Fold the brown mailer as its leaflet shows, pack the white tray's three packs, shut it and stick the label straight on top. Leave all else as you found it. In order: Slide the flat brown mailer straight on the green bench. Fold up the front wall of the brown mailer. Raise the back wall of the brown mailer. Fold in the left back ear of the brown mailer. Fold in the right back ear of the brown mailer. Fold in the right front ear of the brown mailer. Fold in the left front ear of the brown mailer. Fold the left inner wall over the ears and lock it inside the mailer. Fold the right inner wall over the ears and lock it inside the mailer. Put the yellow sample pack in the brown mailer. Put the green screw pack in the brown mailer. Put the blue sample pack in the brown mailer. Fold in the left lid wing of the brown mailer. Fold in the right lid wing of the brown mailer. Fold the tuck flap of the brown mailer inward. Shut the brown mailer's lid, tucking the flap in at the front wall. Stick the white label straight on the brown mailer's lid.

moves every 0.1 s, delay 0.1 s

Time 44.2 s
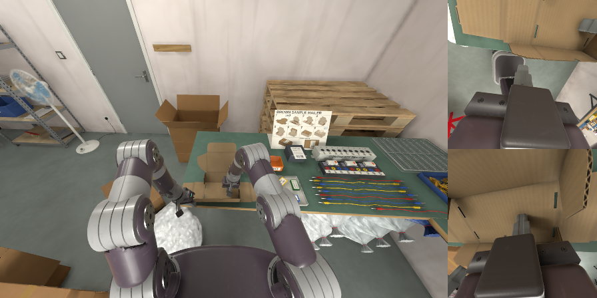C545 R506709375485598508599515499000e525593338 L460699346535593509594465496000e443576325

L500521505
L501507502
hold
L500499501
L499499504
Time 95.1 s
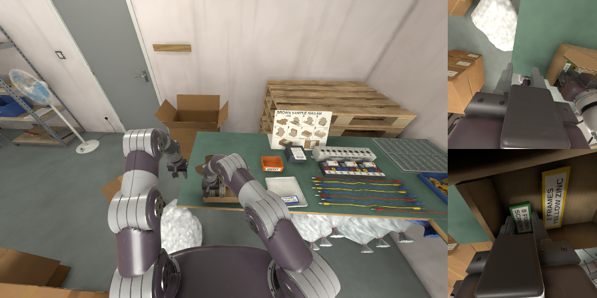C545 R482707368500600499600500498039e506598329 L441680378500600500600500497040e446571330

R501500499500500500510
hold
hold
hold
R501488499
R501470499
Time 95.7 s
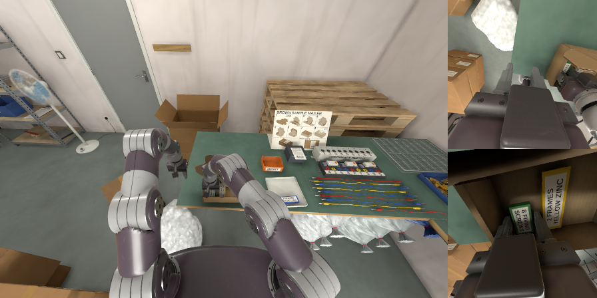C545 R482707368500600499600500498049e506598329 L441680378500600500600500497040e446571330

R505458497
R513455492
R526463490
R540475492
R549486495
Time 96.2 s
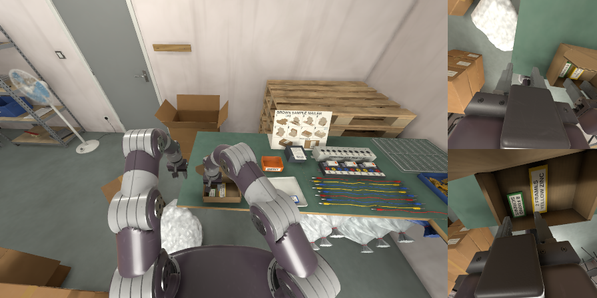C545 R485690366500600500600500498049e511581325 L441680378500600500600500497040e446571330

R553494498
R554498499
R554499499
R554499499
R554499499
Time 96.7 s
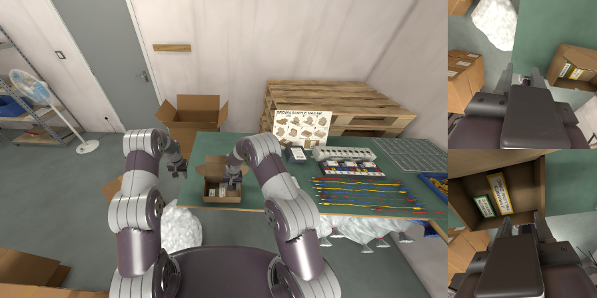C545 R510685365499600500600501498049e527572325 L441680378500600500600500497040e446571330

R555499499500503499500
R555499499500507499500
R554501498500514499500
R553503497500521499500
R553504495500528499500
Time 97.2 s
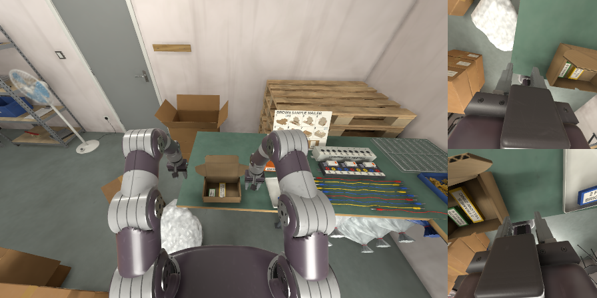C545 R538685365500600500600500491049e544570326 L441680378500600500600500497040e445571330

R553505493500535499500
R553505493500540499500
R553506493500542499500e534505502 Le500501500
R553506492500544499500
R553507492500544499500
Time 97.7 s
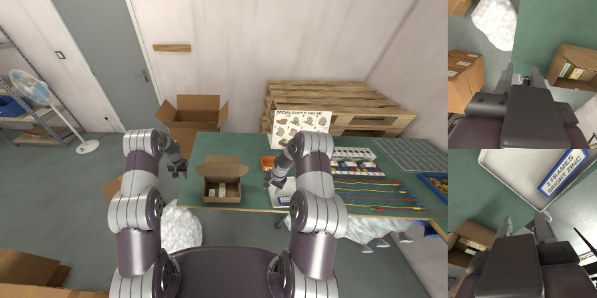C545 R568688362500600500572500431049e561572326 L441680378500600500600500497040e445572330

R553507492500543499500
R553506492500543499500
R541504494500535499500
R520502496500518499500
hold
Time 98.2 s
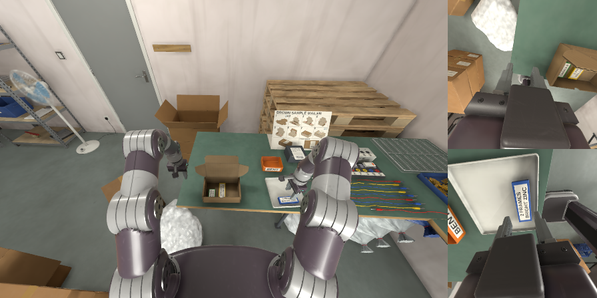C545 R592692359499600499511500401049e577577324 L441680378500600500600500497040e445572330

hold
R499499499
hold
R500502499500500500503 Le500505498
R499513498500498500500 L500499499
